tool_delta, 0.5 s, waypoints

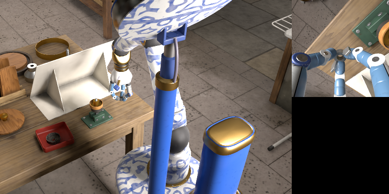R -59 1045 1309, 0 100 0, -78 0 63, 14, tips 0 -16 146, 13 8 146, -12 6 146. Base. Camera 1968, 3 62 78, 100 -4 0

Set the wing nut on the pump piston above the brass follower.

R534533458501500459486t500519490i478486485m522490486 B500500500
